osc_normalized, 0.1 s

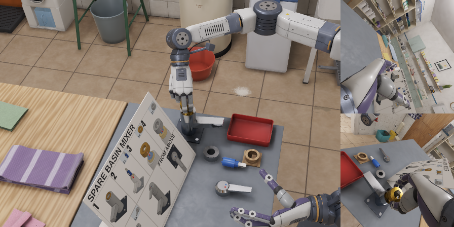R 624 -259 148, 0 0 -100, 7 100 0, 39, tips 14 19 124, 24 71 126, 6 73 126, -10 43 56, -22 42 51. L 520 233 337, 72 -67 15, -69 -70 18, 96, tips 15 12 123, 21 -106 124, 4 -106 125, -13 -107 122, -28 -104 102. Camera 685 781 1218, 0 -68 -73, -99 8 -7

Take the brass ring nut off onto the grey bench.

[-0.001, 0.012, 0.064, 0.000, 0.000, -0.006, 0.51, 0.000, -0.007, 0.003, 0.000, 0.000, 0.000, 0.000, 0.000, 0.000, 0.000, 0.000, 0.000, 0.000, 0.000, 0.000, 0.000, 0.000, 0.000, 0.000, 0.000, 0.000, -1.00, 0.000, 0.000, 0.000, 0.000, 0.000, 0.000, 0.000, 0.000, 0.000, 0.000, 0.000, 0.000, 0.000, 0.000, 0.000]
